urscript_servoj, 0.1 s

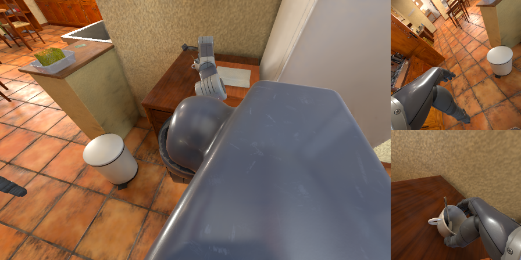R joints 82 82 -28 14 25 -41 4, 253 -950 50, 7 -27 -96, 20 -94 28, 77, tips 15 3 125, 21 97 125, 4 93 125, -12 90 122, -28 92 108. L joints 2 112 -79 88 74 -99 83, 457 -73 186, 0 0 -100, -100 0 0, 96, tips 15 12 123, 21 -106 124, 4 -106 125, -13 -107 122, -28 -104 102. Torso joints 544. Camera 54 -78 471, 17 -62 -76, -96 -27 0
servoj([1.4274, 1.4339, -0.4972, 0.2515, 0.4448, -0.7224, 0.0754]) # right
rq_move(50) # right
set_thumb([0.015, 0.003, 0.125]) # right
set_index([0.021, 0.097, 0.125]) # right
set_middle([0.004, 0.093, 0.125]) # right
set_ring([-0.012, 0.090, 0.122]) # right
set_little([-0.028, 0.092, 0.108]) # right
servoj([0.0362, 1.9533, -1.3732, 1.5276, 1.2970, -1.7288, 1.4490]) # left
rq_move(0) # left
set_thumb([0.015, 0.012, 0.123]) # left
set_index([0.021, -0.106, 0.124]) # left
set_middle([0.004, -0.106, 0.125]) # left
set_ring([-0.013, -0.107, 0.122]) # left
set_little([-0.028, -0.104, 0.102]) # left
set_torso([0.544])

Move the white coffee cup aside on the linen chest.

servoj([1.4319, 1.4267, -0.4986, 0.2670, 0.4427, -0.7289, 0.0795]) # right
rq_move(89) # right
set_thumb([0.015, 0.017, 0.125]) # right
set_index([0.021, 0.089, 0.126]) # right
set_middle([0.004, 0.089, 0.125]) # right
